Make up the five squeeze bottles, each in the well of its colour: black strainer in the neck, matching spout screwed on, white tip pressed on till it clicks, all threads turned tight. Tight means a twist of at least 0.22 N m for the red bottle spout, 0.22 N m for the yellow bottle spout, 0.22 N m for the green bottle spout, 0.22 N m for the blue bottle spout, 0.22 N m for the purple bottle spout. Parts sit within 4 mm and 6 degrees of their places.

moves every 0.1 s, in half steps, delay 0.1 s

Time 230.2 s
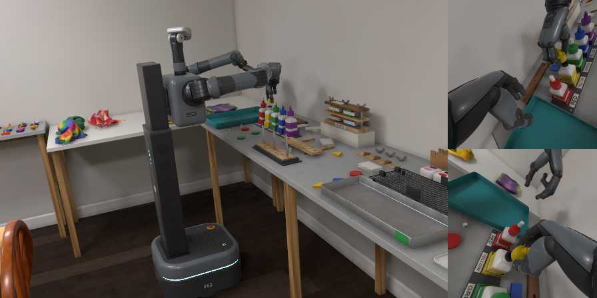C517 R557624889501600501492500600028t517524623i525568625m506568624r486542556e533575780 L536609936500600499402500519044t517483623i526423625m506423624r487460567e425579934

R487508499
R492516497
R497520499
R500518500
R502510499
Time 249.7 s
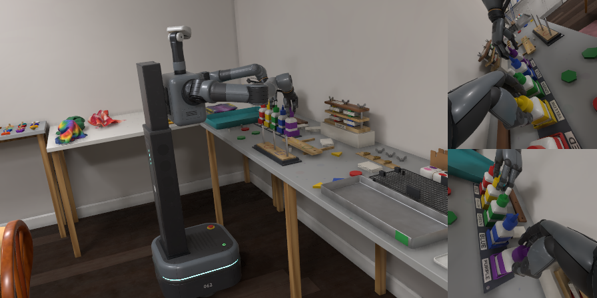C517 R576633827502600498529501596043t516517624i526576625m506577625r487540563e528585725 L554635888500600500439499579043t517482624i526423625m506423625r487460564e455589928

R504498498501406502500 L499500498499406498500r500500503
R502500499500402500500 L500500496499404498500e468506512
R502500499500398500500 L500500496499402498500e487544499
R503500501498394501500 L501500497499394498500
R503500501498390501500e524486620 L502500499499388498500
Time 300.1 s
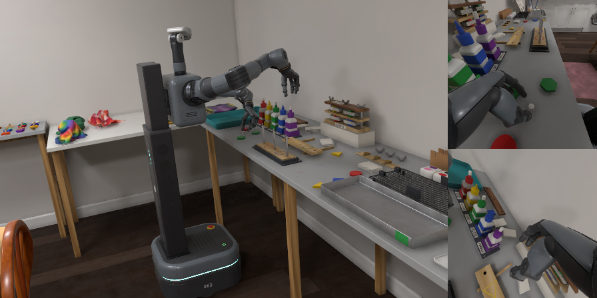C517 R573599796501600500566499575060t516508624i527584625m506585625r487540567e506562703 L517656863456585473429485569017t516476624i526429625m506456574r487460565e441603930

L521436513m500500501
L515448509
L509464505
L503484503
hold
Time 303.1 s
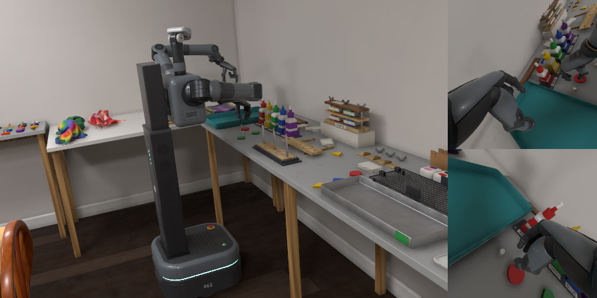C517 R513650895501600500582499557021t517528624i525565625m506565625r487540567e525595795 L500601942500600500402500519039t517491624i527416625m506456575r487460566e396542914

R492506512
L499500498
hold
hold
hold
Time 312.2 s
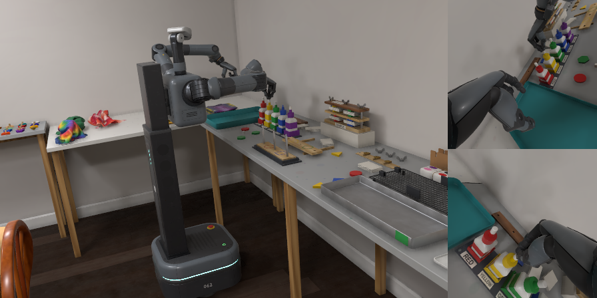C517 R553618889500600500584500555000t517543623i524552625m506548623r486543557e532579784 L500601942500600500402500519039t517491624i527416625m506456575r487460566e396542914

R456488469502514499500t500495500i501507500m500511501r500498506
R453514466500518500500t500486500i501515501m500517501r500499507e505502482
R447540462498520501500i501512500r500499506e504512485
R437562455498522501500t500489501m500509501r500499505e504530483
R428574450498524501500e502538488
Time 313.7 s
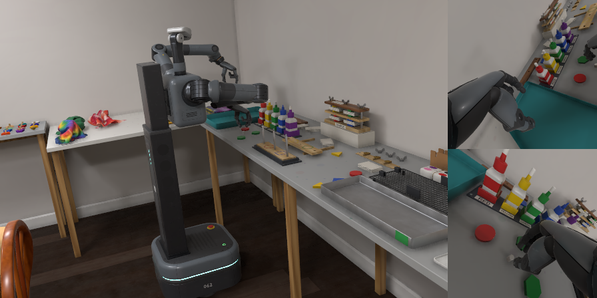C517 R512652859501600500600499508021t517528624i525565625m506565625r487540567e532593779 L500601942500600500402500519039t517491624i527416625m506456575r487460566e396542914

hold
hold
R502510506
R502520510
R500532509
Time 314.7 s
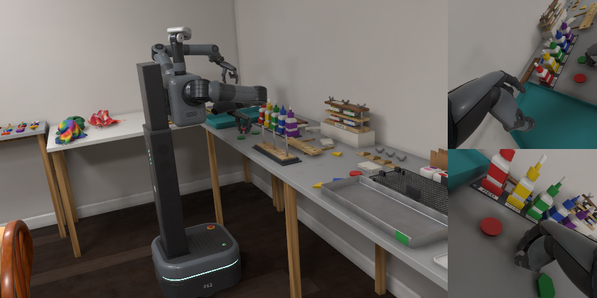C517 R512662861501600500600499508011t517533624i525560625m506561625r487540567e530597781 L500601942500600500402500519039t517491624i527416625m506456575r487460566e396542914

Rt500505500i499494500m500495500
R500500500t500502499i500498499m500499499
Rt501507497i500497498m500498498r500500499
Rt501511496i500496498m500497498r500500497
Rt501512496i500495498m500496498
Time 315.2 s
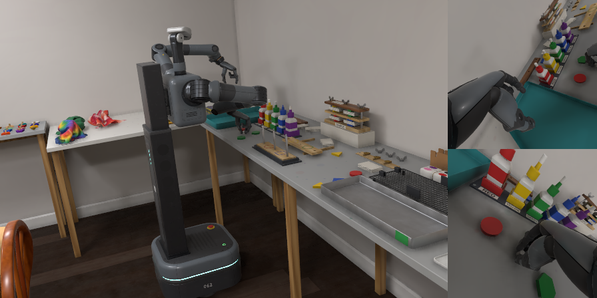C517 R512662861501600500600499508006t517535624i524557625m506558624r487540566e530598781 L500601942500600500402500519039t517491624i527416625m506456575r487460566e396542914

Ri500494498r500500497
Rt501509497m500495498r500500497
R502496499r500500497
R506482498r500500497
R514466496500498500500
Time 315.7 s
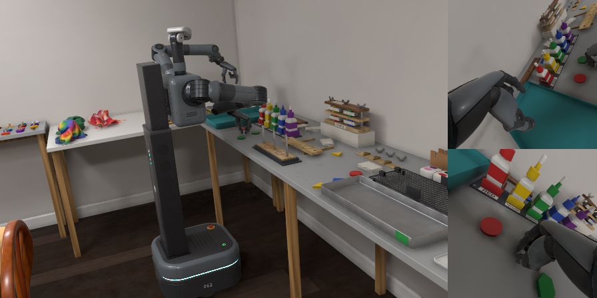C517 R512661861501600500600499508004t517537623i524557625m506558624r487540561e530598781 L500601942500600500402500519039t517491624i527416625m506456575r487460566e396542914

R529450492500492500500r500500497e515464474
R545436487500488500500e519452459
R570428481500482500500e520446437
R590424476500476500500r500501499e518442420
R602422473500474500500
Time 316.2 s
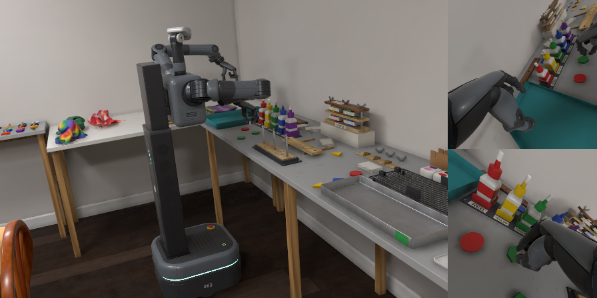C517 R525645858501600500598499519004t517537623i524557625m506558624r487540558e534588772 L500601942500600500402500519039t517491624i527416625m506456575r487460566e396542914

R604420472500474500500
R602420473500474500500r500501499
R602420473500474500500
R594426476499476498500
R583438479499478498500e490468463
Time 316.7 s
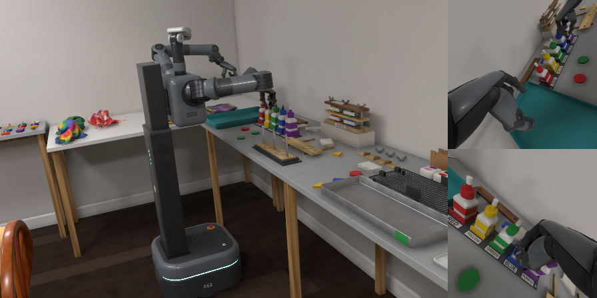C517 R552624851501600500591499542004t517537623i524557625m506558624r487542557e535575750 L500601942500600500402500519039t517491624i527416625m506456575r487460566e396542914

R573460482500480500500e492478471
R565482483500484500500
R548496486502488499500
R531504491502492499500
R515504495
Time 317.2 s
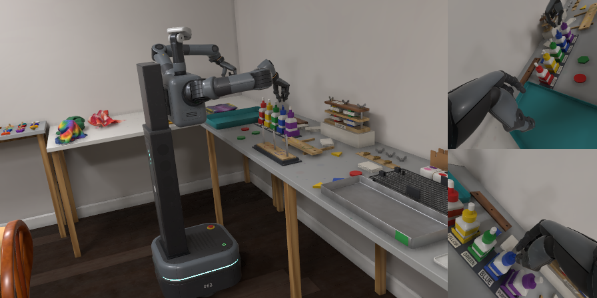C517 R568617847501600500583499555004t517537623i524557625m506558624r487542557e533571743 L500601942500600500402500519039t517491624i527416625m506456575r487460566e396542914

R506502498
hold
hold
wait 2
R496506506497498499500
R492512512
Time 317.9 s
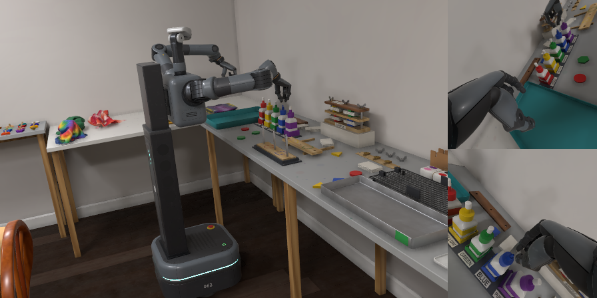C517 R570617846501600500583499556004t517537623i524557625m506558624r487542557e533572742 L500601942500600500402500519039t517491624i527416625m506456575r487460566e396542914

R493518509
R497524503
R500524500
R499522498
R499522498
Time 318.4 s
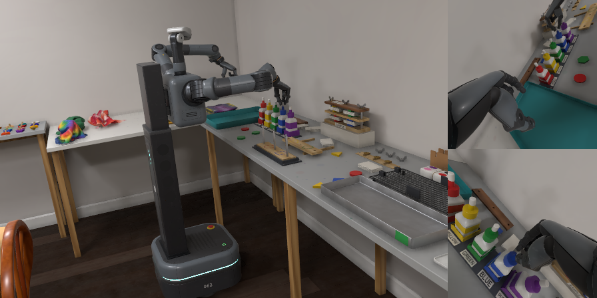C517 R569622848502600499582499557004t517537623i524557625m506558624r487542557e534574744 L500601942500600500402500519039t517491624i527416625m506456575r487460566e396542914

R500522500
hold
R501516497
hold
hold
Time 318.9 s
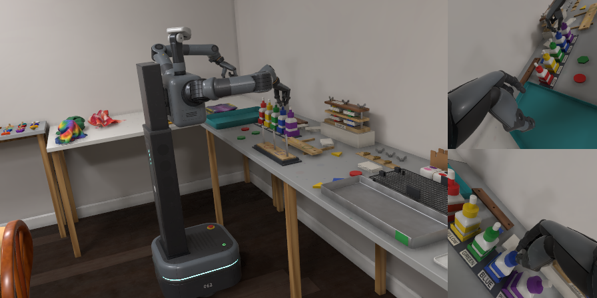C517 R569624848502600500582498557004t517537623i524557624m506557624r487542557e534575744 L500601942500600500402500519039t517491624i527416625m506456575r487460566e396542914

R501508497t501507498i500496499m500497499r500501500
R501504497t500502500i500499500m500499500
Rt500499500i500501500m500501500r500499500
R499504498t500499500i500501500r500499500
R499504498t500498500i500502500m500502500
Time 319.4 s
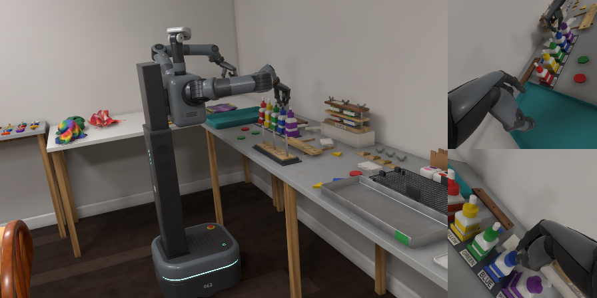C517 R569623848502600500582499557005t517536623i524557625m506557624r486542557e534575744 L500601942500600500402500519039t517491624i527416625m506456575r487460566e396542914

R500500500t500498500i500502500m500503500
R500486500t500495500i501507500m500506500r500500502
R500472500t500502500i500497500m500499501r500499510
R503464501t500505500i500495500m500497501e498478501
R503466503501500502500t500505500i499494500m500496501
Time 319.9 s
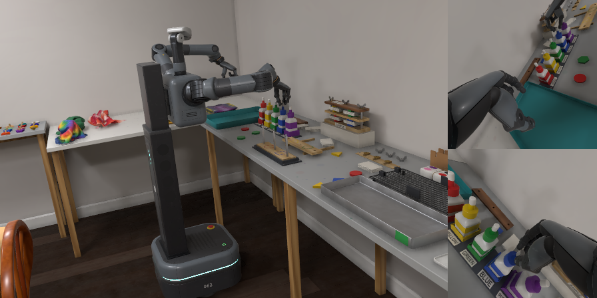C517 R569620848501600499582499557012t517533623i525561625m506561624r487540562e534573744 L500601942500600500402500519039t517491624i527416625m506456575r487460566e396542914

R502478504t500505500i499494500m500495500
R501492502t500504500i499495500m500495500
Rt500504500m500494499
Rt500504500m500495500
Rt501503499i500496499m500498499
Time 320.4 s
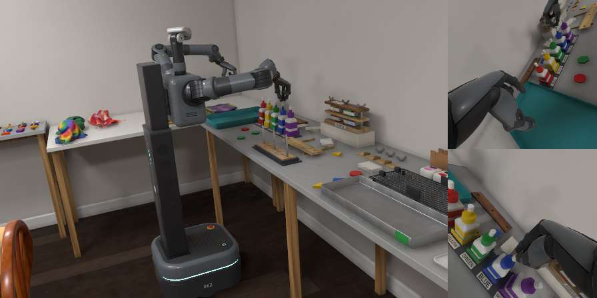C517 R569616849500600500582500557000t517540624i524553625m506553624r487540567e534571744 L500601942500600500402500519039t517491624i527416625m506456575r487460566e396542914

R500506500t501509497i499494498m500496498r500500498
R500512500t502515494i499491496m500494496r500500497
R500516500t501508498i500495498m500497499
R500520500t501502499i500498499m500500501r500500497
R498522501r500500497
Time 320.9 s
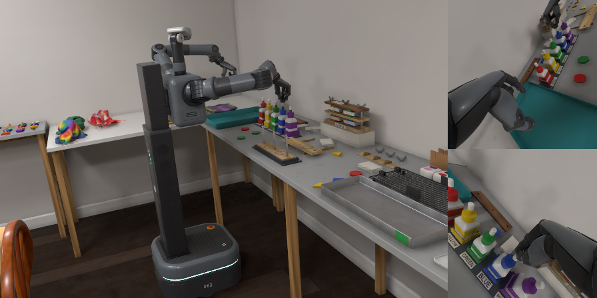C517 R569618849501600500582500557000t516542623i524552625m506550623r487540564e534572744 L500601942500600500402500519039t517491624i527416625m506456575r487460566e396542914

R497530499t501508497i500495498m500499500
R500538500t502514495i499492497m500497499r500500497
R500542500t502516495i499490497
R502540499r500500497
Rt503515495r500501498
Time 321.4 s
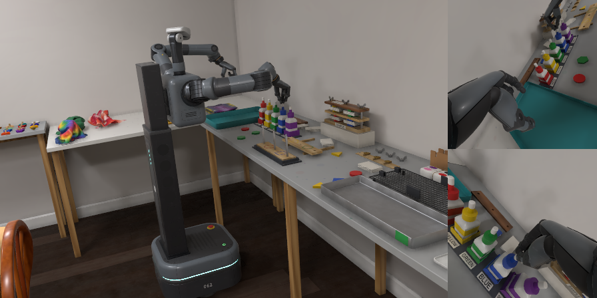C517 R569620849502600500582498557000t516541623i524550625m506547621r487541560e534574744 L499600941500600500402500519039t517491624i527416625m506456575r487460566e396542914

Rr500501498
hold
R502530499r500501499
R502512499r500501499
R503492497
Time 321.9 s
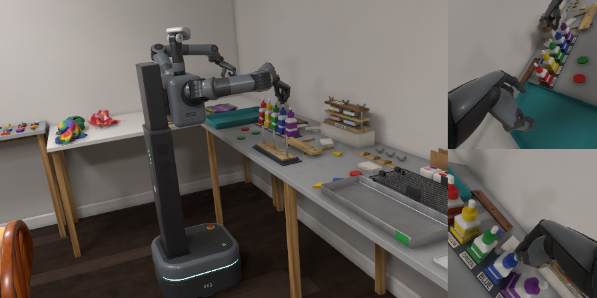C517 R569621849502600500582498557000t516542623i524550625m506547621r487542557e534574744 L499601941500600500402500519039t517491624i527416625m506456575r487460566e396542914

R504482483501498502500t502512496i500494497m500499500
R505476465502494499500t502511496i500495497e489482464
R503470431500490500500t501501499i500505501m500507502r500499502e477474438
R506460404500486500500t501482501i502522502m500523503r500498506
R509456385500484500500t501469500i503530501m500534502r500498507
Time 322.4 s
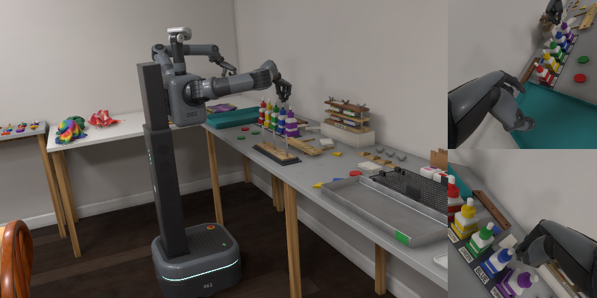C517 R570615838501600500579500561000t516540623i524551625m506551623r487542558e529569731 L500601942500600500402500519039t517491624i527416625m506456575r487460566e396542914

R511456380500482500500t501470500i503528499m500530500
R510454378498482501500i502520498r500500505
R510454382498484501500
R508460398499486503500
R508468418501488502500
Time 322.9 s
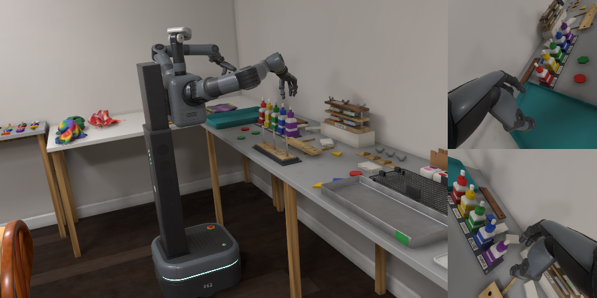C517 R573604810501600500570499571058t517510623i527584625m506585624r487540566e515564711 L500601942500600500402500519039t517491624i527416625m506456575r487460566e396542914

R507478445500492500500
R504488468498496501500
R503496486498498501500
R500498496
hold
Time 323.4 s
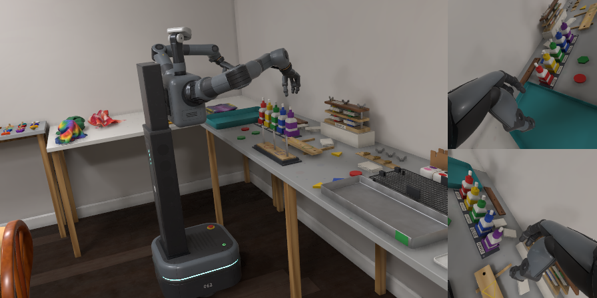C517 R574599796501600500565500576060t517509623i527585625m506585624r487540567e507561704 L500601942500600500402500519039t517491624i527416625m506456575r487460566e396542914

hold
hold
hold
hold
hold
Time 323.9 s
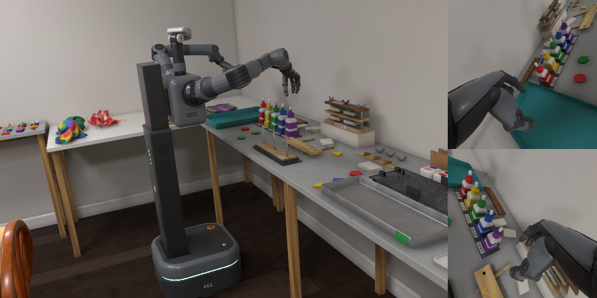C517 R574599796501600500565500576060t517509623i527585625m506585624r487540567e507561704 L500601942500600500402500519039t517491624i527416625m506456575r487460566e396542914

hold
hold
hold
hold
hold
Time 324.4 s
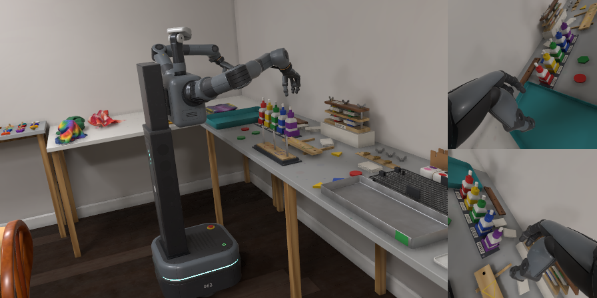C517 R574599796501600500565500576060t517509623i527585625m506585624r487540567e507561704 L500601942500600500402500519039t517491624i527416625m506456575r487460566e396542914

done
